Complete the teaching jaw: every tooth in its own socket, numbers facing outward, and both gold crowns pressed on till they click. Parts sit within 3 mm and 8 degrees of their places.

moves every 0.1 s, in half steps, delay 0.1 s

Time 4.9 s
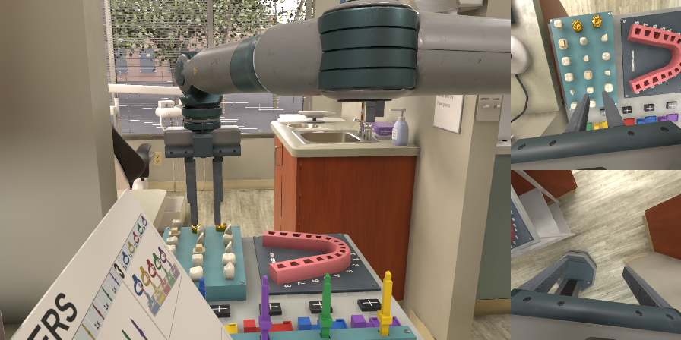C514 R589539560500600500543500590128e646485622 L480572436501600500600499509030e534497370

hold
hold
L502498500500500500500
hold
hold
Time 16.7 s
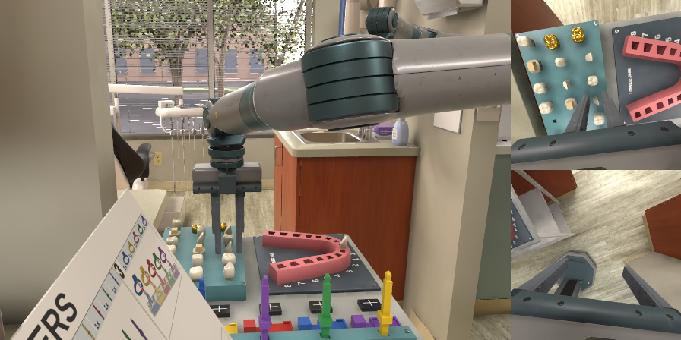C514 R589539560500600500543500590128e646485622 L490592449500600500600500507029e531505377

hold
hold
hold
L502498498500500500495
L502498498500500500504
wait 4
L502484500500500500509e498488506
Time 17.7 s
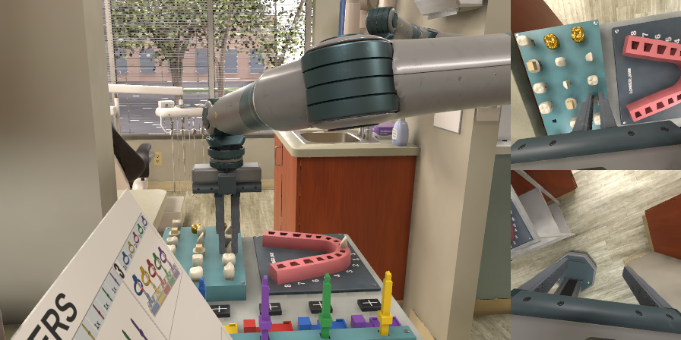C514 R589539560500600500543500590128e646485622 L490592449500600500600499507013e531505377

L502468500
L504448500
L508438501500498500500
L520436503500496500500
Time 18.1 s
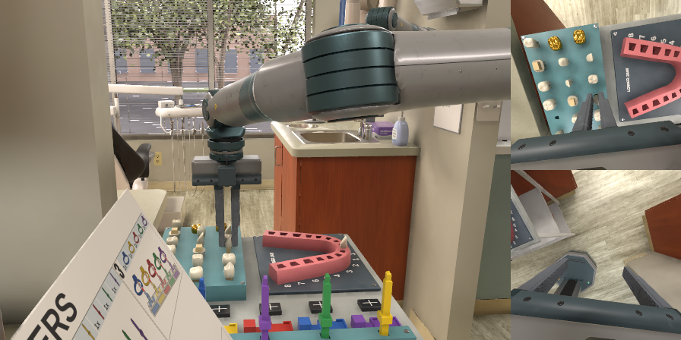C514 R589540560500600500543500590128e646485622 L490587449500600500600500507013e531503376

L536444506500494500500
L561460512498494500500
L585474518500492500500
Re500502500 L605488521e505490492
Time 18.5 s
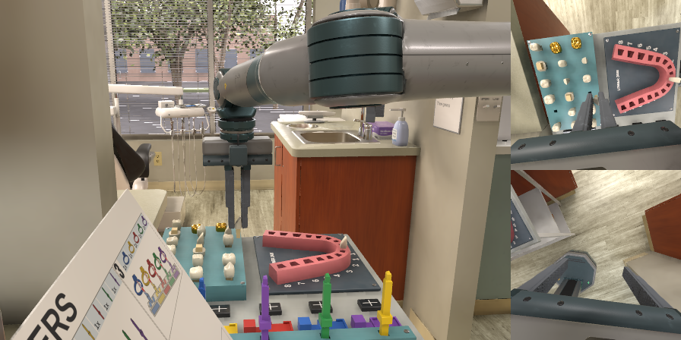C514 R589540560500600500543500590128e646485622 L496578451500600500599500510013e532499374

L617494524500492498500
L621498524500492498500
L623498525500492498500
L623498525500494498500
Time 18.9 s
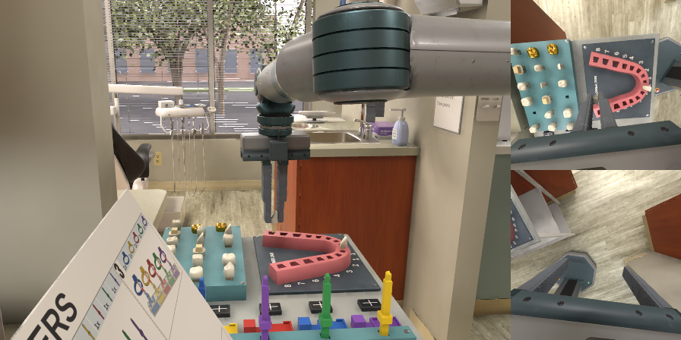C514 R589539560500600500543500590128e646485622 L515577455499600500599501515013e533498372

L623498525500494498500
L621500524500494498500
L617502524500492498500e486504533
L599510521500492498500e486506535
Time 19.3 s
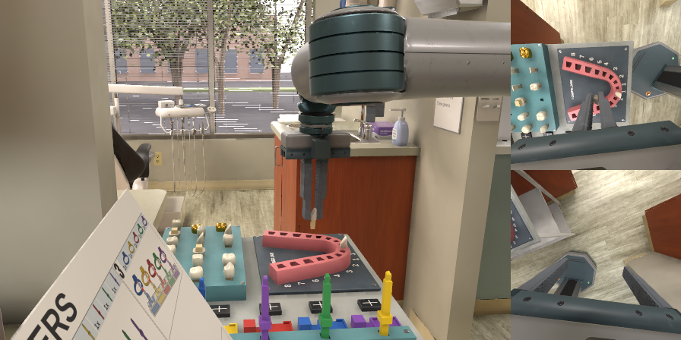C514 R589539560500600500543500590128e646485622 L534577459499600500598501519013e532498374

L579518516500494498504e488508533
L553534510500494498500
L530542504500496498500
L514540501
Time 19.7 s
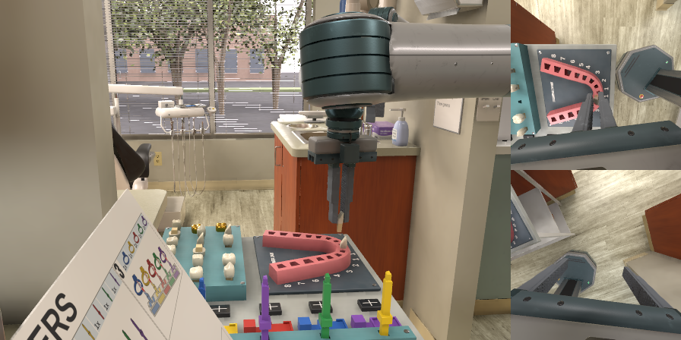C514 R589540561500600500543500590128e646485622 L547581462500600500597500522013e530500379

L506532498
L504518500
hold
L502502500
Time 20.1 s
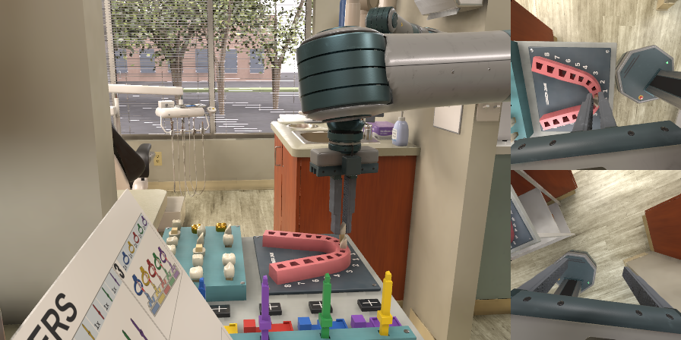C514 R589539560500600500543500590128e646485622 L548586462500600500597500523013e530503380

hold
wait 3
L500502498
L500506498
L500512498
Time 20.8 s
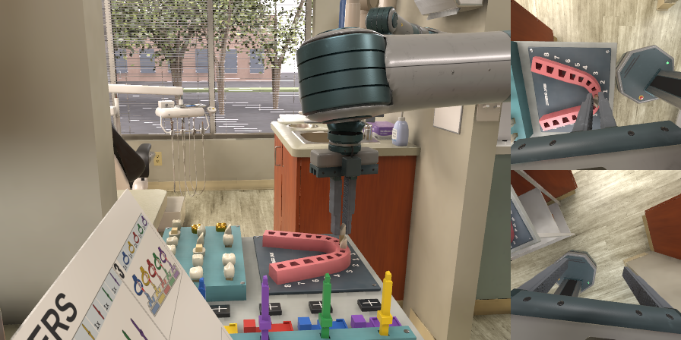C514 R589539561500600500543500590128e646485622 L548587462500600500597500523013e530504380

L502512500
L502514500
L502512500
L502514498
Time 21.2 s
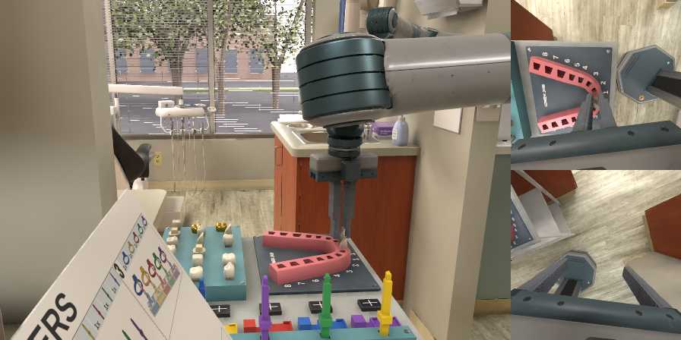C514 R589539561500600500543500590128e646485622 L547589462500600500597500523013e530505380

L502514498
L502514498
hold
L502504500
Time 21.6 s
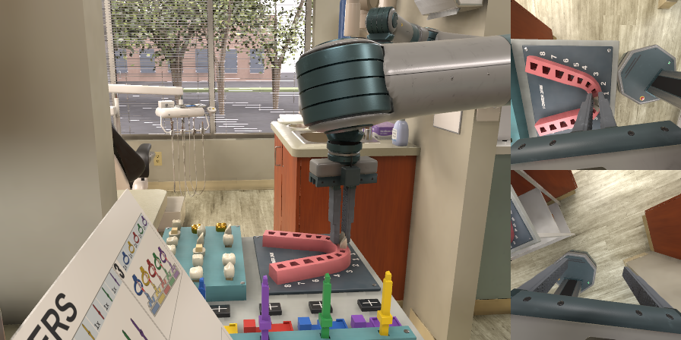C514 R589539561500600500543500590128e646485622 L547592462500600500597500523013e530507380

hold
hold
hold
L502498498500500500517
hold
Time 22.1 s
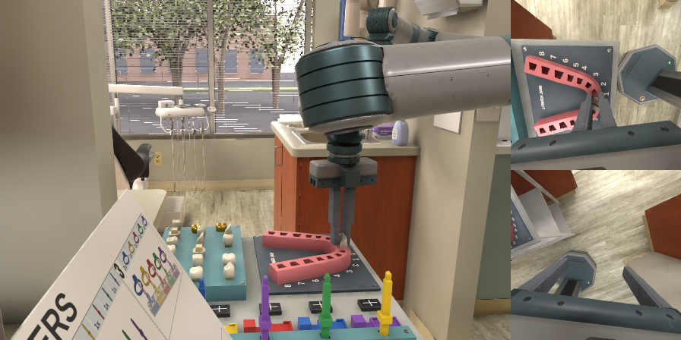C514 R589540561500600500543500590128e646485622 L547592462500600500597500523013e530507380

hold
hold
L502496500
L502486500
L502474500
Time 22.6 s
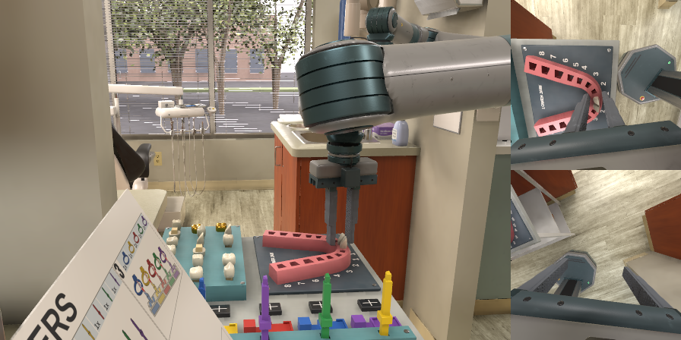C514 R589539561500600500543500590128e646485622 L547592462500600500597500523030e530507380

L498460500
L490452501500502500500
L470456506500504500500
L443468510500506500500
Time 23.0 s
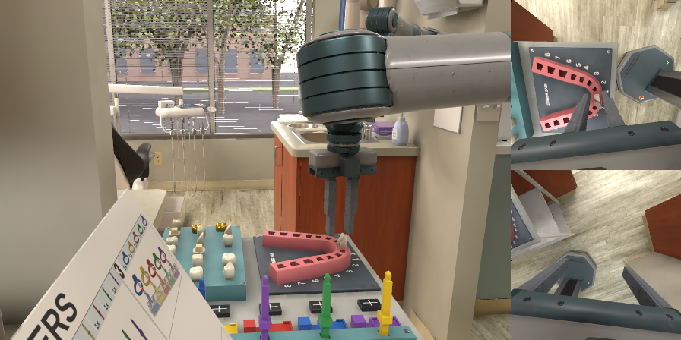C514 R589539561500600500543500590128e646485622 L546586462500600500597500522030e530504380

L413482516500508500500e495480510
L390492518500508500500
L374496521500508502500
L370498523500508502500
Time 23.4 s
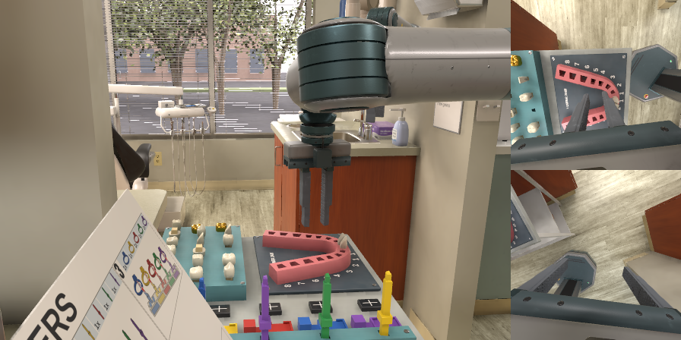C514 R589540561500600500543500590128e646485622 L532583465501600500598499518030e530501380

L368498523500508502500
L368498523500508502500e487498547
L370498523500508502500
L374498521502508502500
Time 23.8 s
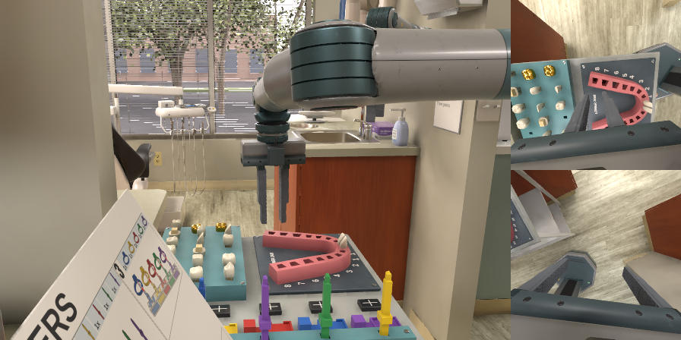C514 R589539560500600500543500590128e646485622 L510583469501600500599499514030e528501386

L388504518502508504500
L407512516502508504500
L437526510500506504500
L464540505
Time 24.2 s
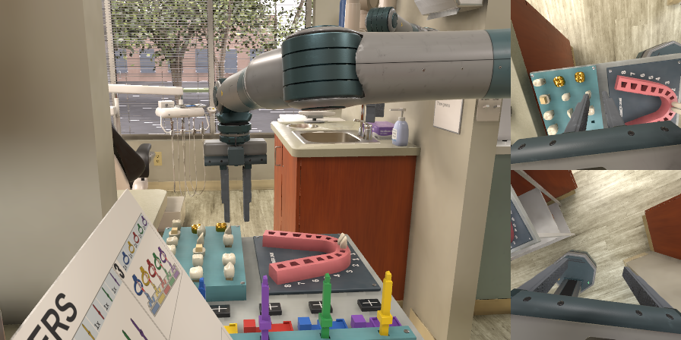C514 R589540561500600500543500590128e646485622 L491584472501600500600499509030e526502394

L484544503500502502500
L494538502
L498522500
hold
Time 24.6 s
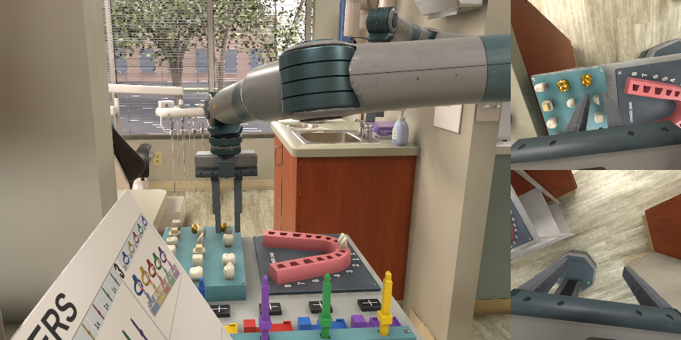C514 R589539561500600500543500590128e646485622 L488591473501600500600499508030e526506398

hold
hold
L502498498500500500484
hold
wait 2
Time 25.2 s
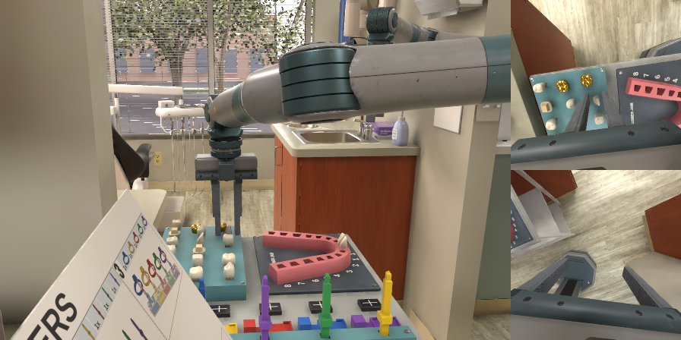C514 R589539561500600500543500590128e646485622 L488592472500600500600500508030e526507398

hold
L504498500500500500497
hold
hold
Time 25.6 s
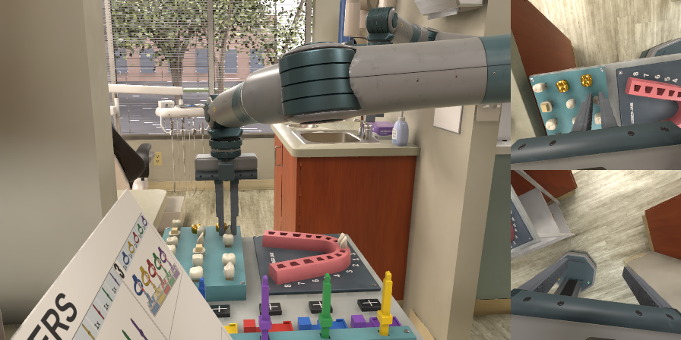C514 R589539561500600500543500590128e646485622 L488592473501600500600499508015e526507398

L502496498
L502484498e497488508
L500470498
L502452500500498502500
L506440498500494500500
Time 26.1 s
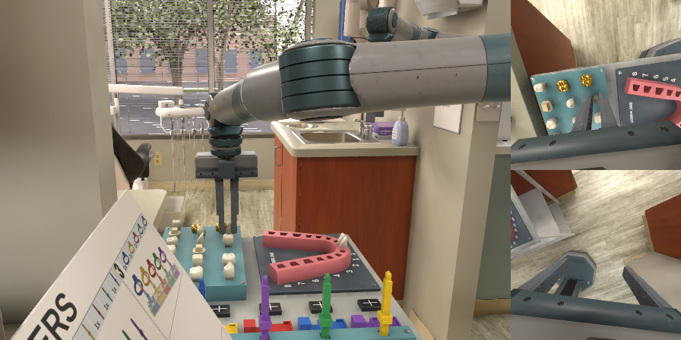C514 R589540561500600500543500590128e646485622 L488590473501600500600499508015e526505398

L518436497500490500500
L534444494500484500500
L559458492500480500500
L583474490500478500500
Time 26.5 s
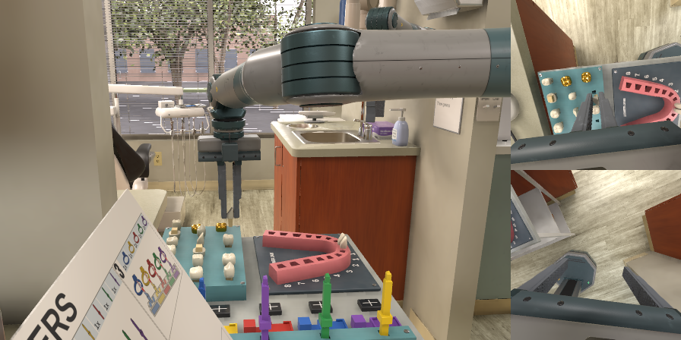C514 R589540561500600500543500590128e646485622 L490580472500600500599500513015e526500395

L603486487500478500500e509490463
L615494486500478498500e508488466
L619496486500478498500e508494466
L621498484500478498500e508496472
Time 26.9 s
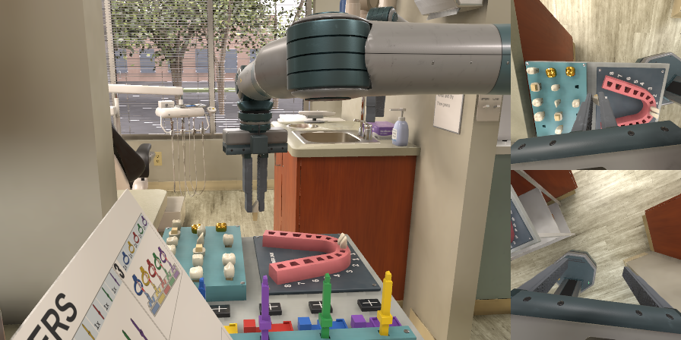C514 R589539560500600500543500590128e646485622 L505577470499600500597501525015e527498388

L621500484500478498500
L621500484498478498500
L619498486498476498500
L615500486500476498500
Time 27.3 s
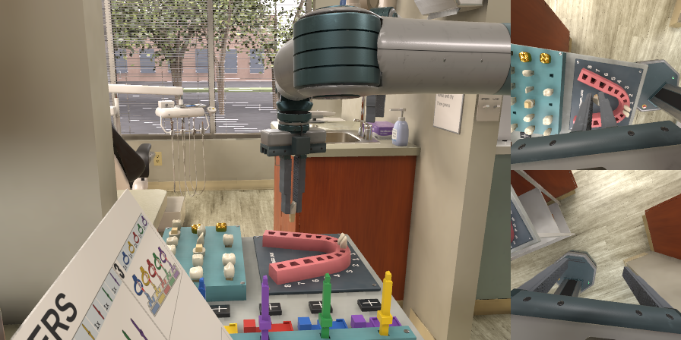C514 R589540561500600500543500590128e646485622 L525577468499600500593501537015e529497383

L599508489500476498500
L581518490500478498494
L555532494500482498500
L532544494500486498500
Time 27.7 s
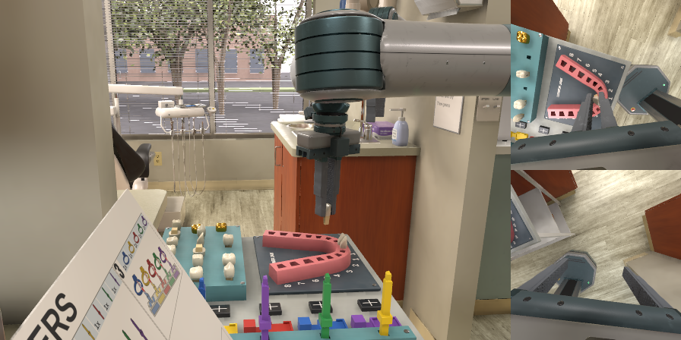C514 R589539561500600500543500590128e646485622 L541578466499600500587501550015e529499383

L516542497
L508534499
L504518500500498500500
hold
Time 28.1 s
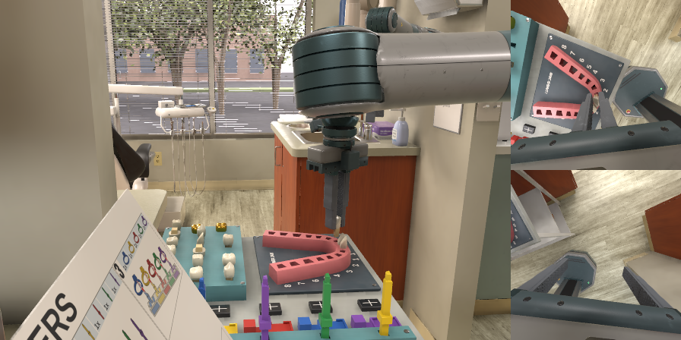C514 R589540561500600500543500590128e646485622 L545585466500600500583500555014e529503383

L502502498
L502500498
hold
hold
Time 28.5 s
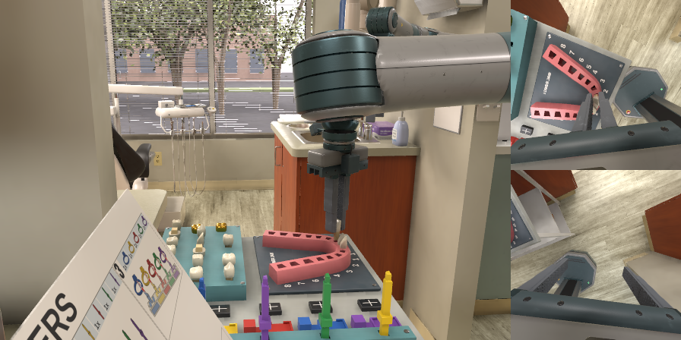C514 R589539561500600500543500590128e646485622 L545587465500600500583500556014e529504384

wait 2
L502502500
L502506500
L502510498
L502512498e500504506
L502514498e500504506
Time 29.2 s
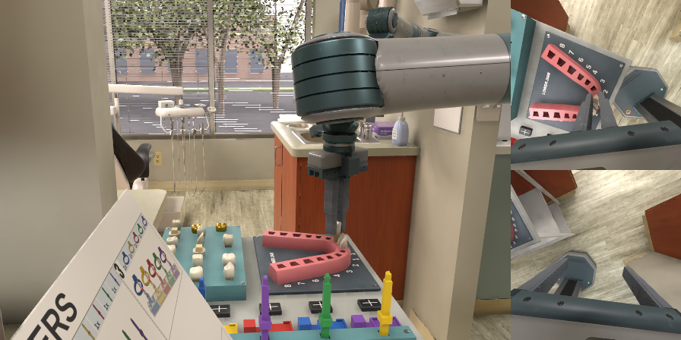C514 R589539561500600500543500590128e646485622 L546588466500600500583500556014e529505384

L500514500
L500514500
L502514498
L502512498
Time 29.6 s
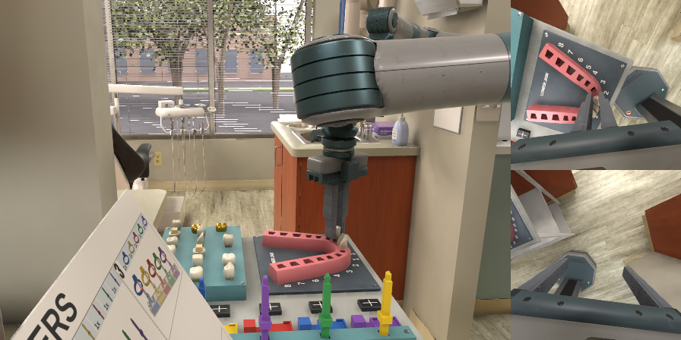C514 R589539561500600500543500590128e646485622 L545590466500600500583500556014e529505384

L502510498
hold
hold
hold
